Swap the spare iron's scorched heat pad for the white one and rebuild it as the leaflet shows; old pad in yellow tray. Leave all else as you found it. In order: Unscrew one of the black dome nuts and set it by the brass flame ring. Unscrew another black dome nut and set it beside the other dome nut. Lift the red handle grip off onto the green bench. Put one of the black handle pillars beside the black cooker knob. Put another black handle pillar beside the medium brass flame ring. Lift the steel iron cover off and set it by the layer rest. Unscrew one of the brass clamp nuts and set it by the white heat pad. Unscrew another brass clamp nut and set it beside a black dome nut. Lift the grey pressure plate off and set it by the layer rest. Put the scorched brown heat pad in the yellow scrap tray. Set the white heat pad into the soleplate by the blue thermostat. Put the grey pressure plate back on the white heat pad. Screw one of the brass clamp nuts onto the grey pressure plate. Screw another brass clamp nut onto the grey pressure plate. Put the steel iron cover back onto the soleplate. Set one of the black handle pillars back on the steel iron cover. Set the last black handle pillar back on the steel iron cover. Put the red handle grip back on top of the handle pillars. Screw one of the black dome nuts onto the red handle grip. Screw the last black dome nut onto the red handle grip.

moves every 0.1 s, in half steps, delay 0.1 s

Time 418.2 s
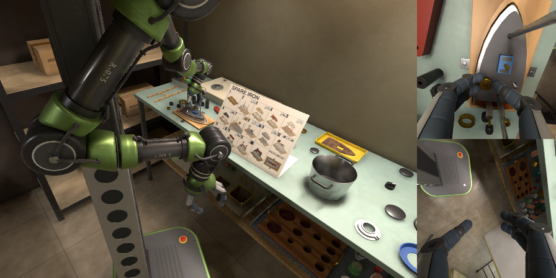C536 R509656378529595511589469534050t500466646i512532647m488532647e431577347 L487680579501600501431501428016t500518646i512486647m488482646e470590516

L498498500500528500500t500489495i500510496m500510497
L498498500500554500500t500490496m500508497
L498498500500574500500t500493498i500508498m500505499
L498498500500576500500t500495498i500505498m500503499
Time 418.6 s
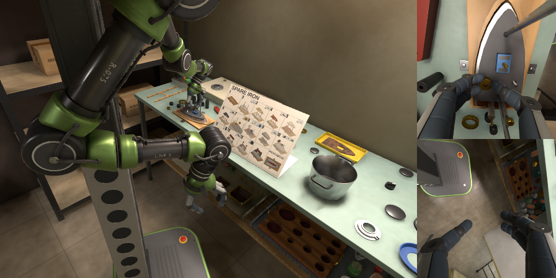C536 R509656378529595511589469534050t500466646i512532647m488532647e431577347 L487680579501600501418501442012t500516644i512488646m488486645e471592513

L498498500500554502500t500498500i500502500m500501500
L498498498500524502500t500501500i500499500m500499500
L500498498500482500500t500502500i500498500m500498500
L500498498500448500500
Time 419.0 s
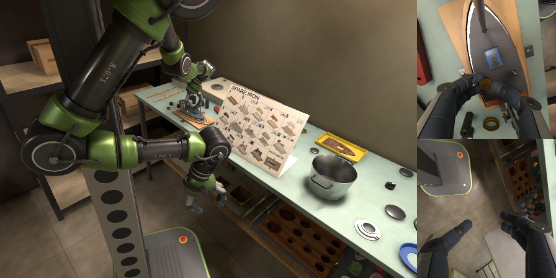C536 R509656378529595511589469534050t500466646i512532647m488532647e431577347 L487680579501600500405501468015t500517645i512486647m488484646e470593511

L500498498500426500500
L500498498500422500500t500502501m500503501
L500498498500444500500
Lm500499501
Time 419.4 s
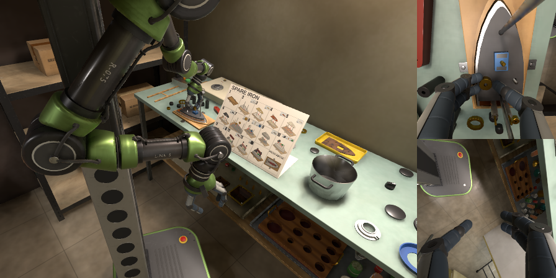C536 R509656378529595511589469534050t500466646i512532647m488532647e431577347 L487680579501600501423501437018t500519645i512485647m488483646e471591515

Lt500496499i500504499m500501499
L498498496500506500500t500490496i500508497m500505497
L498498498500530500500t500487495i500511496m500509496
L498498498500554500500
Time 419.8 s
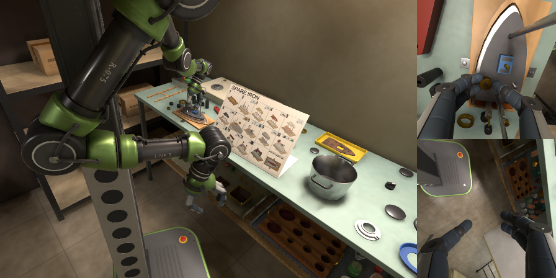C536 R509656378529595511589469534050t500466646i512532647m488532647e431577347 L487680579500600501431501428015t500517645i512486646m488484646e471590517

L498498498500572500500t500490496i500511496m500509497
L498498498500574500500t500492497i500508497m500506498
L500498498500554500500t500498499i500503499m500502499
L500498498500524500500t500501500i500499500m500499500
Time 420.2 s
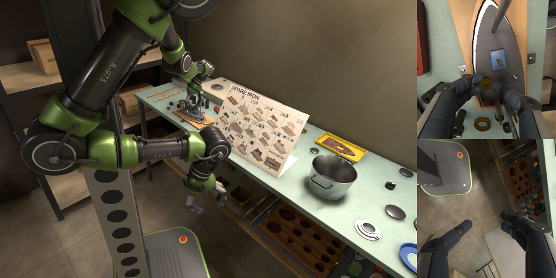C536 R509656378529595511589469534050t500466646i512532647m488532647e431577347 L487680579501600500407501462012t500516644i512487646m488486645e470593511

L500498498502482500500t500502500i500498500m500498500
L500498498502448500500
L500498498500426500500
L500498498500422500500t500499502i500503501m500498501
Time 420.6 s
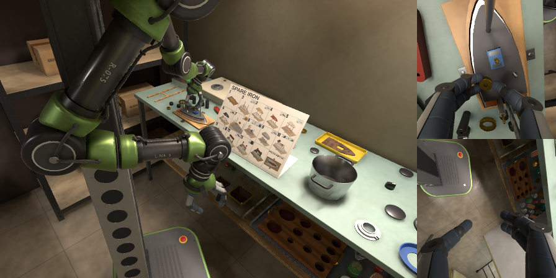C536 R509656378529595511589469534050t500466646i512532647m488532647e431577347 L487680579501600501410501457016t500518644i512485646m488484646e471592512

L500498496500446500500
Lt500502501i500499500
L498498498t500497498i500501498m500502499
L498498498500504500500t500494497i500504497m500505498
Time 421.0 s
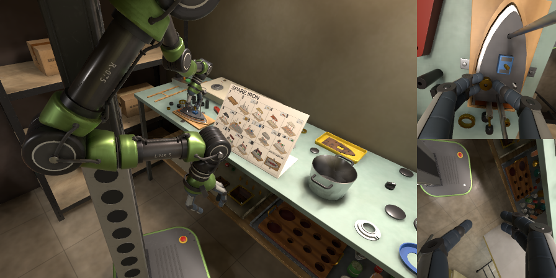C536 R509656378529595511589469534050t500466646i512532647m488532647e431577347 L487680579501600501430501428017t500518646i512486647m488482646e471590516

L498498500500528500500t500496498i500504499m500504499
L498498500500554500500t500496499i500505499m500505499
L498498500500572500500t500495498i500506498m500505499
L498498500500574500500i500505498m500503499
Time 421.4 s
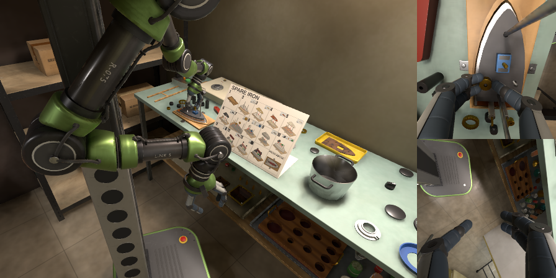C536 R509656378529595511589469534050t500466646i512532647m488532647e431577347 L487680579501600501421501438014t500517644i512486646m488485646e471591515

L498498498500554500500t500499500i500501500m500500499
L498498498500524500500t500502500i500499500m500498500
L500498498500482500500i500498500m500498500
L500498498500448500500
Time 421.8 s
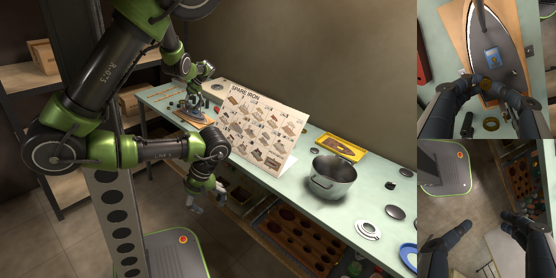C536 R509656378529595511589469534050t500466646i512532647m488532647e431577347 L487680579501600500405501468016t500518644i512485646m488484645e470593511

L500498498500426500500m500499500
L500498498500422500500t500499501i500503500m500502501
L500498498500444500500t500498501i500499500
Lm500503501
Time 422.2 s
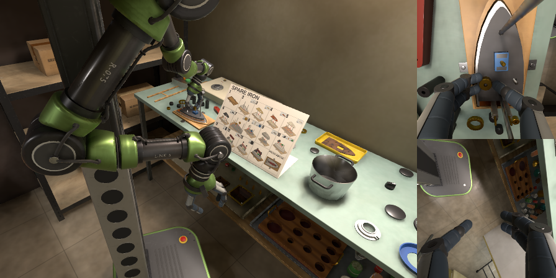C536 R509656378529595511589469534050t500466646i512532647m488532647e431577347 L487680579501600501426501433017t500519645i512485646m488483646e471590516

Lt500502500m500504500
L500498498500506500500t500497498i500504499m500504498
L500498498500530500500t500492497i500507498m500507497
L498500498500554500500t500494498i500505499m500504498
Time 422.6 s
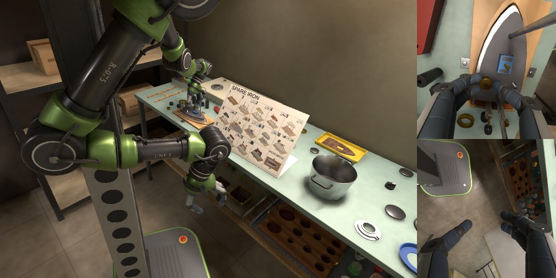C536 R509656378529595511589469534050t500466646i512532647m488532647e431577347 L487680579501600501431501428017t500519645i512484646m488485647e470590517

L498498498500572500500t500494499i500504499
L498498498500574500500t500493498i500505499m500505498
L498498498500554502500t500492498i500506498m500507498
hold
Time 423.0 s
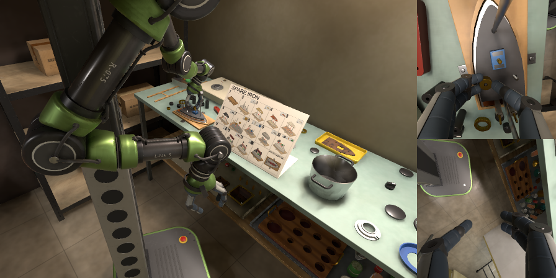C536 R509656378529595511589469534050t500466646i512532647m488532647e431577347 L487680579501600500409501458014t500517645i512486646m488485646e471592512

Lt500492497i500508497m500508497
L500498498502502500500t500493497i500507497
Lm500507497
Li500506498
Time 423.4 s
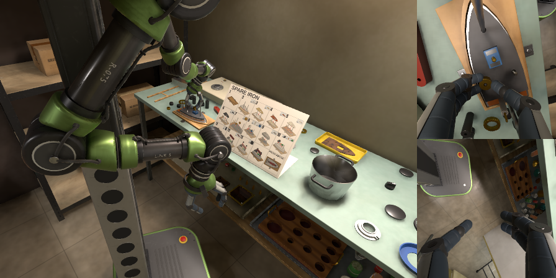C536 R509656378529595511589469534050t500466646i512532647m488532647e431577347 L487680579501600500405501469013t500516645i512486646m488485646e470593510

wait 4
L498500498
hold
hold
Lt500495498i500505498m500505498
L498498498500496500500t500498500i500502500m500502500
L498498498500474500500t500501500i500499500m500499500
